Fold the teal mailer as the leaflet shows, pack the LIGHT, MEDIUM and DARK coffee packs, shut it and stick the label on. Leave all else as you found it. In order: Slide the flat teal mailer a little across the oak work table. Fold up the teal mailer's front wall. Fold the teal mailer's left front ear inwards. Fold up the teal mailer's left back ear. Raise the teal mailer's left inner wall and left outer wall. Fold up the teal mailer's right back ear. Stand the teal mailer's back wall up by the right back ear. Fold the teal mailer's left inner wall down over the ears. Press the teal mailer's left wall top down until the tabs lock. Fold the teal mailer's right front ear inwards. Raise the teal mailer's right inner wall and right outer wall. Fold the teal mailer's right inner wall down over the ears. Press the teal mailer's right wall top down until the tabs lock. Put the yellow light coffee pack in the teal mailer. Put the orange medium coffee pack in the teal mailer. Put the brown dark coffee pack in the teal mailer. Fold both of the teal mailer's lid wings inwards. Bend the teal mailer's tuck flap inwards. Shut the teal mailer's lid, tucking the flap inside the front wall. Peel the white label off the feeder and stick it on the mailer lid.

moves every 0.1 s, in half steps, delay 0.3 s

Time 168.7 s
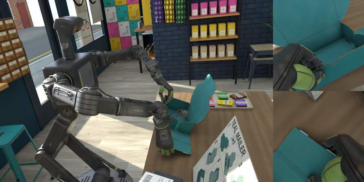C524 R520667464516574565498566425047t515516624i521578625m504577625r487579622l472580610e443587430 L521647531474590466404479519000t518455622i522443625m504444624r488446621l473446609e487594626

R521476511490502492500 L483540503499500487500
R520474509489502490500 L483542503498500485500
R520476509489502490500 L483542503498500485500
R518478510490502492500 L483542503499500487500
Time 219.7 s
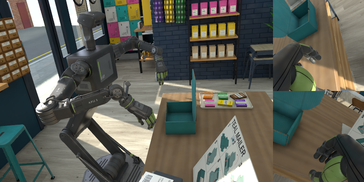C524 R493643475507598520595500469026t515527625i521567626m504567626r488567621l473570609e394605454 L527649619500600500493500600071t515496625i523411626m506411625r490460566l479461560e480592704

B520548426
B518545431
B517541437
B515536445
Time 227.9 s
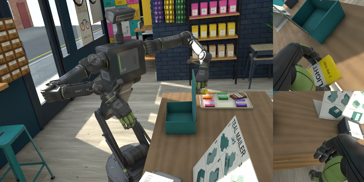C524 R473643480515598514569500428026t515527625i521567626m504567626r488567621l473570609e375605511 L581656578500600500548500588054t515488625i524420625m506420625r490457556l478458551e582589669

L416484475500498500500
L428484460500494500500
L442486442500482500500e522472422
L457488423498470501500
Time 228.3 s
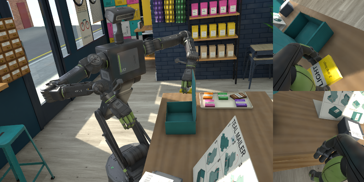C524 R472643480515598514569500428026t515527625i521567626m504567626r488567621l473570609e375605511 L560653580500600500548500588054t515488625i524420625m506420625r490457556l478458551e581588672

L465488414498466501500
L469488409498466501500
L474490405498474501500
L479492402498482501500
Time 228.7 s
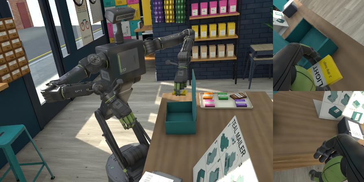C524 R473643480515598514569500428026t515527625i521567626m504567626r488567621l473570609e375605511 L548651567501600500537500593054t515488625i524420625m506420625r490457556l478458551e586583657

L483498405500488500500e486492395
L485504408500492500500e481494401
L488514418497494499500e480504418
L491524430497496499500
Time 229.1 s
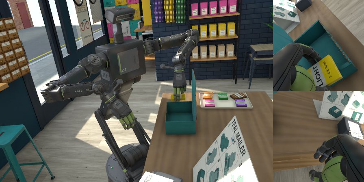C524 R472643480515598514569500428026t515527625i521567626m504567626r488567621l473570609e375605511 L542649544500600500518500598054t515488625i524420625m506420625r490457556l478458551e586580627

L495540447
L497550462
L500566477
L500572486
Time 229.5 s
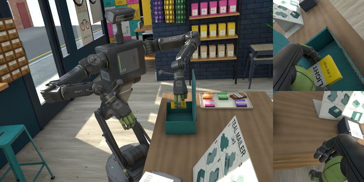C524 R472644479515598514569500428026t515527625i521567626m504567626r488567621l473570609e375605511 L539653527500600501514499599054t515488625i524420625m506420625r490457556l478458551e582582611

L501558494
L500536500
L499524503e497514495
L500522504e497510495
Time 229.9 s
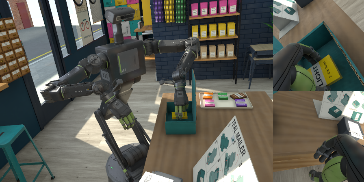C524 R472643479515598514569500428026t515527625i521567626m504567626r488567621l473570609e375605511 L539666521500600500514500599054t515488625i524420625m506420625r490457556l478458551e580590606

L502512503
hold
L499498503
hold
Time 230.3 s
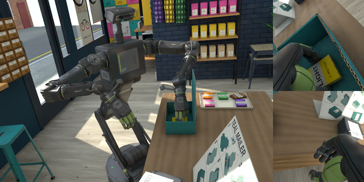C524 R472643480515598514569500428026t515527625i521567626m504567626r488567621l473570609e374604511 L539673521500600500514500599054t515488625i524420625m506420625r490457556l478458551e579594605

Lt500493500i500503500m500503500
Lt500498500i500501500m500501500
Lt500501500i500499500m500499500
Lt500503500i500497500m500497500
Lt500505500i500494500m500495500
Lt500508500i500490500m500490500r500502504l500501504
Lt500506500i500490500m500491500r500501504l500501503
Lt500503500i500495500m500492500r500502507l501502506
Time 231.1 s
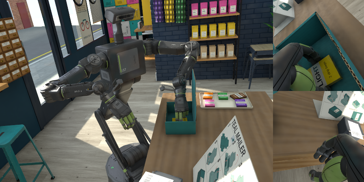C524 R472643480515598514569500428026t515527625i521567626m504567626r488567621l473570609e374605511 L539674521500600500514500599057t515490625i524419625m506419625r490457556l478458551e579594605

Li500499500m500495500r500500504l500501503
Li500502500r500500504
Lr500500502l500500502
Lr500500502
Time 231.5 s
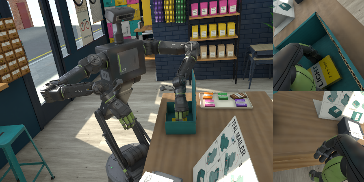C524 R472643480515598514569500428026t515527625i521567626m504567626r488567621l473570609e374605511 L539674521500600500514500599074t515497625i524408625m506409625r490458560l478460554e579594605

Lm500501500
Lr500501502l500500502
hold
L502500503m500502500
L504500502l501500501
Lm500503500
hold
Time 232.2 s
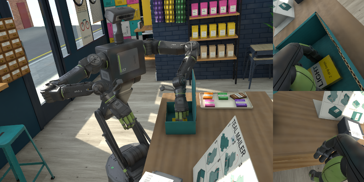C524 R472643480515598514569500428026t515527625i521567626m504567626r488567621l473570609e374605511 L539674521500600500514500599074t515497625i524410625m506407625r490460566l478461559e579594605

hold
L500458507m499502501
L501418513m499502501
L501404521
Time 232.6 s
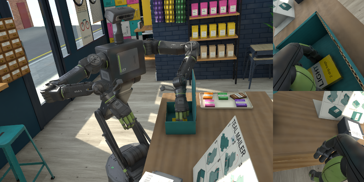C524 R472643480515598514569500428026t515527625i521567626m504567626r488567621l473570609e374605511 L540674521500600500514500599073t515497625i524410625m507409625r490460566l479461560e579594605

L502420534m500499500e510448531
L503436550e514456545
L507454564501502502500
L510472581501504502500
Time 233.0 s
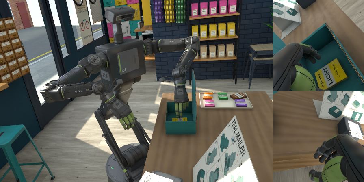C524 R472643480515598514569500428026t515527625i521567626m504567626r488567621l473570609e374605511 L540659524500600500514500599072t515497625i524410625m506411626r490460566l479461560e581587609

L515486595500506500500
L514494602500506500500
L516498601502508499500
L519502602503520501500
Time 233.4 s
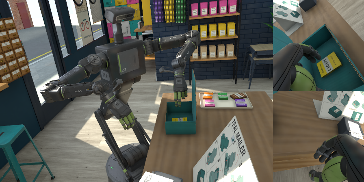C524 R472643479515598515569500428026t515527625i521567626m504567626r488567621l473570609e374605511 L541650539500600500516500599073t515497625i524410625m506409626r490460566l479461560e585580622

L519504602503530501500
L522504592501534502500
L525506581501532502500t500501500
L528506567t500496500i500503500m500502499r500500499l500500499
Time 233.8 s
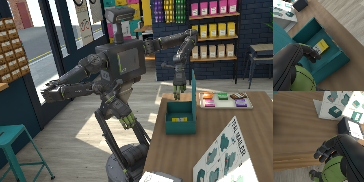C524 R472643480515598514569500428026t515527625i521567626m504567626r488567621l473570609e374605511 L545650563500600500530500595073t515497625i524410625m506409626r490460566l479461560e587582651

L530506555500498500500t500498500i500501500r499500500
L530504540500482500500t500494500i500503500m500503499r500500499
L531504528502470499500t500501500i500499500m501500501r500500501
L536504515502464499500t500501500m501499501
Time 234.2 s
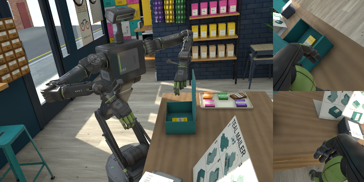C524 R473643480515598514569500428026t515527625i521567626m504567626r488567621l473570609e375605511 L550652576500600499542501591070t515496625i524411625m506411625r490460566l479461560e583585666

L536502508500462500500l500500501
L536502505500462500500
L536502505500464500500
L538502504499464498500
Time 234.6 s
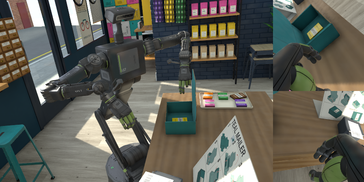C524 R472643480515598514569500428026t515527625i521567626m504567626r488567621l473570609e375605511 L559653582500600500517500598069t515495625i524411625m507411626r490460566l479461559e578589678

L536502505499464498500
L536502505500464500500
L536502505502464499500
L538502507501464497500
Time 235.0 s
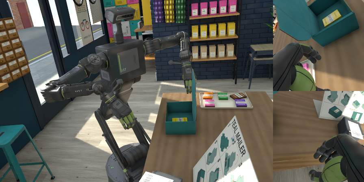C524 R473643480515598514569500428026t515527625i521567626m504567626r488567621l473570609e375605511 L566654582500600499494501600070t515495625i524411625m507411626r490460567l479461560e577590680

L538502507499462498500
L539502509500462500500
L540502511500464500500
L542504511500464500500
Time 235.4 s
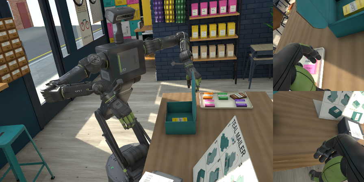C524 R473643480515598514569500428026t515527625i521567626m504567626r488567621l473570609e375605511 L574654584500600500467500594070t515495625i524411625m507411626r490460567l479461560e577591681

L542504511500464500500
L541504512499464498500
L541504512501464497500
Re502500499 L542504511502464499500e508490486
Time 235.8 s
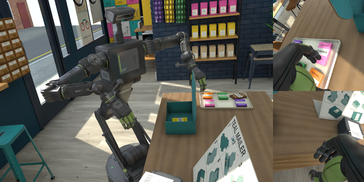C524 R472643480515598514569500428026t515527625i521567626m504567626r488567621l473570609e375605511 L583656586499600500442500582070t515495625i524411625m507411626r490460567l479461560e577591681

L542504511500464500500
L542502511499464498500
L542504514500464500500
L542504511500464500500
